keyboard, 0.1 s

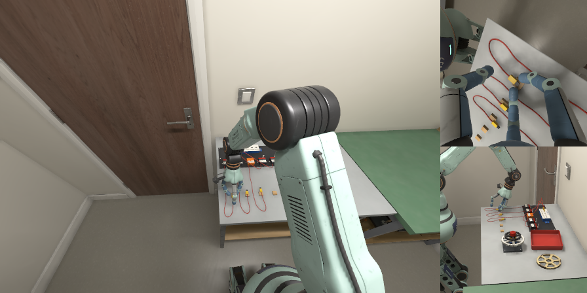R 59 662 302, 2 91 -42, -4 42 91, 41, tips 0 -47 147, 17 9 146, -17 9 146. Base. Camera 688, 0 74 68, 100 0 0

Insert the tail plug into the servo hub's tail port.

> middle 1 0 0
